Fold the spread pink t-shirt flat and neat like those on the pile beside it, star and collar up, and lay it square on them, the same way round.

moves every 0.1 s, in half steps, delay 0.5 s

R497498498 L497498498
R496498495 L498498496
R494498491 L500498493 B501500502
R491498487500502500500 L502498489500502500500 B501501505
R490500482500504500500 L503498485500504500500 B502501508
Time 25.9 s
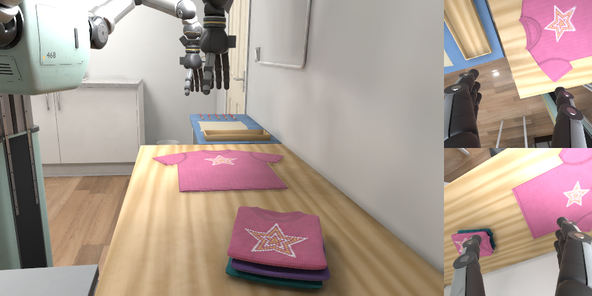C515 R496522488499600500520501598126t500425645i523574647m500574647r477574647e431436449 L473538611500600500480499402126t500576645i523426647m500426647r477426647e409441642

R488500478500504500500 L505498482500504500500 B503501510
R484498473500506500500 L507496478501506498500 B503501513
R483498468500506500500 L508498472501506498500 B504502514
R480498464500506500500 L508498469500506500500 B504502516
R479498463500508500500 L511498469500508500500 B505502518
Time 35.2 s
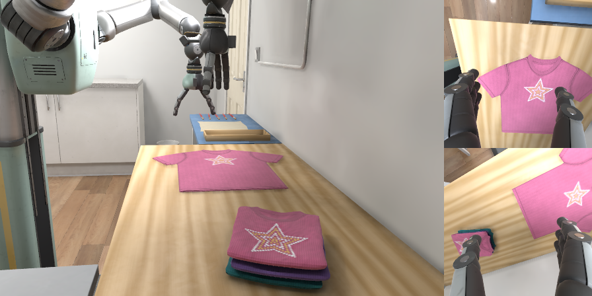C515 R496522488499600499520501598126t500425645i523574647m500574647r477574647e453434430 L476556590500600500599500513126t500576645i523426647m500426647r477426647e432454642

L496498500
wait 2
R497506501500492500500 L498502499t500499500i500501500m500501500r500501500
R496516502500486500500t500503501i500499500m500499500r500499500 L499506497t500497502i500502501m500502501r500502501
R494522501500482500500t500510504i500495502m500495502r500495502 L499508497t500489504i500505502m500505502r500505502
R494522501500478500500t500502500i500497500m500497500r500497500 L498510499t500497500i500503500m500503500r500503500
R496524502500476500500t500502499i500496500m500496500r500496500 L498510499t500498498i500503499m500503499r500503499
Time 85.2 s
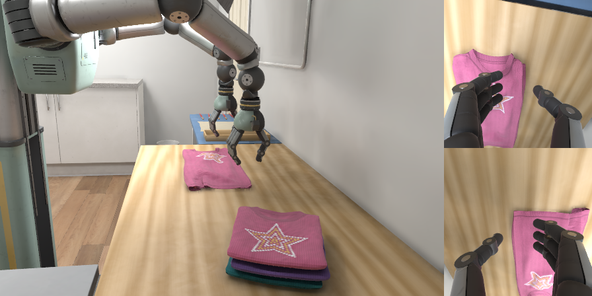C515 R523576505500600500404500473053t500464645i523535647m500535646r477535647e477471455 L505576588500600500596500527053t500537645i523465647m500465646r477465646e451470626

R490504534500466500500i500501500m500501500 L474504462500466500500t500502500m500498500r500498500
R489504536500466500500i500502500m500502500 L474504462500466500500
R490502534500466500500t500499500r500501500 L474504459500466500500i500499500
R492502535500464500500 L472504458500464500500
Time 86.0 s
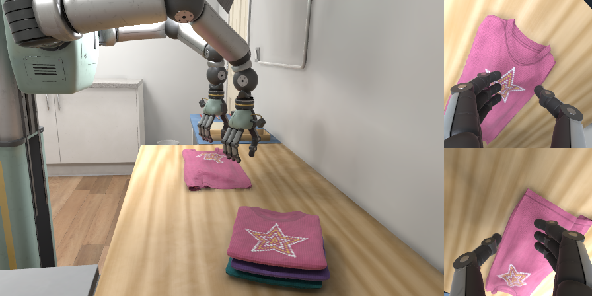C515 R520578519500600500427500432057t500462645i523537647m500537646r477537647e477470467 L495578572499600500573500568057t500538645i523463646m500463646r477463646e453475624

R489504536500464500500t500498500r500501500e498518532 L474504459499464497500t500501500i500499500e512492474
R488504533500466500500e497514534 L474502459501464498500e512498474
R490504534500466500500i500501500m500501500r500501500e493508536 L474502462500466500500t500502500i500498500m500499500r500499500e512508477
R491502532501466498500i500501500r500501500 L474504462499468502500i500499500e511510476
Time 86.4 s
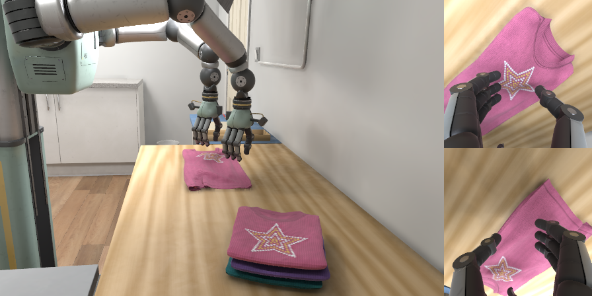C515 R518579527500600500448500414059t500461645i523538647m500538646r477538647e477469475 L490579563499600500552500586059t500540645i523462646m500462646r477462646e454478621

R491502532500470500500t500499500m500501500r500502500 L477504466500468500500i500499500m500499500r500498500e511504476
R491502530500470500500i500501500e494514532 L477502466500470500500i500499500m500499500e511504476
R491502525501474498500r500501500e498520522 L479502470498474499500r500499500e505506482
R494500513501484498500e499516513 L487502480498484499500e504494486
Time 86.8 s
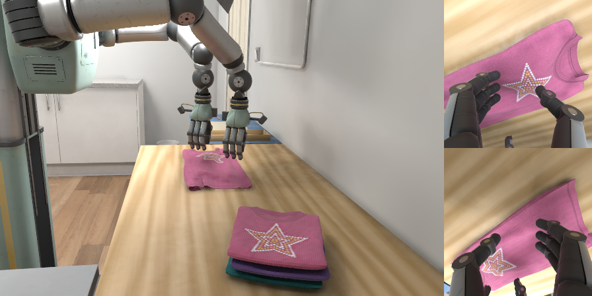C515 R516580534500600500470500405062t500459645i523539647m500539646r477539647e476471482 L485580556500600500530500595061t500540645i523461646m500461646r477461646e457478616

L495498492e503474485
R497498501t500499500i500501500m500501500 Lt500501500m500499500e502468482
R496500507500492500500 L492500490500492500500
R494500517500484500500 L487500480500482500500
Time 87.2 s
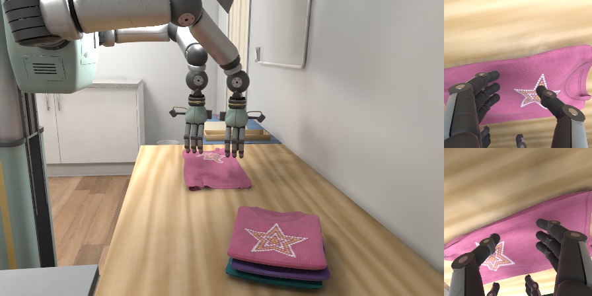C515 R515581541500600500493500400063t500459645i523540647m500539646r477540647e475473487 L480581549500600500507500600063t500542645i523460646m500460646r477460646e459479611

R491502521500480500500 L484502478500480500500
R494502517500482500500 L484502480500482500500
R496500509500488500500 L490500486500488500500
hold
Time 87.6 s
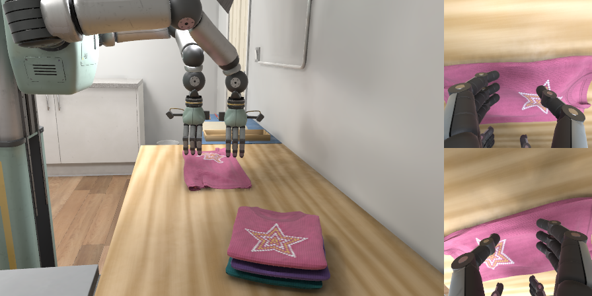C515 R515581543500600500500500400064t500458645i523540647m500540646r477540647e475473488 L479581546500600500500500600064t500542645i523460646m500460646r477460646e459474608

hold
hold
hold
hold
